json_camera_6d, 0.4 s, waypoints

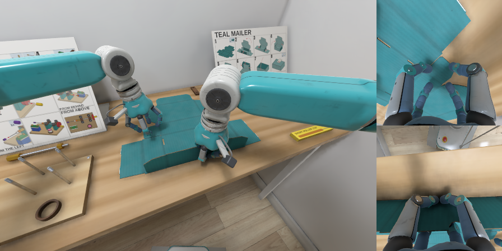R 53 83 397, -3 69 72, -87 -37 32, 3, tips 0 -11 121, 11 0 121, 0 6 125, -6 0 125. L -133 4 460, 17 69 71, -95 30 -7, 46, tips 0 33 122, 27 0 121, 0 -27 121, -27 0 121. Base. Head 1 43. Camera 1169, 0 -73 -69
{"right": {"position": [0.053, 0.083, 0.397], "rotation": [-0.491, 0.617, -0.616, -0.871, -0.374, 0.319], "gripper": 0.003, "thumb": [0.000, -0.011, 0.121], "index": [0.011, 0.000, 0.121], "middle": [0.000, 0.006, 0.125], "ring": [-0.006, 0.000, 0.125]}, "left": {"position": [-0.133, 0.004, 0.460], "rotation": [0.258, 0.661, -0.705, -0.952, 0.299, -0.067], "gripper": 0.046, "thumb": [0.000, 0.033, 0.122], "index": [0.027, 0.000, 0.121], "middle": [0.000, -0.027, 0.121], "ring": [-0.027, 0.000, 0.121]}, "base": [0.000, 0.000, 0.000], "head": [0.014, 0.755]}

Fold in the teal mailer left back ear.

{"right": {"position": [0.053, 0.085, 0.396], "rotation": [-0.491, 0.616, -0.616, -0.870, -0.374, 0.320], "gripper": 0.000, "thumb": [0.001, -0.008, 0.119], "index": [0.006, 0.002, 0.119], "middle": [0.000, -0.010, 0.116], "ring": [0.011, 0.000, 0.116]}, "left": {"position": [-0.134, 0.004, 0.460], "rotation": [0.257, 0.662, -0.704, -0.952, 0.299, -0.065], "gripper": 0.060, "thumb": [0.000, 0.037, 0.123], "index": [0.036, 0.000, 0.123], "middle": [0.000, -0.037, 0.123], "ring": [-0.037, 0.000, 0.123]}, "base": [0.000, 0.000, 0.000], "head": [0.012, 0.754]}
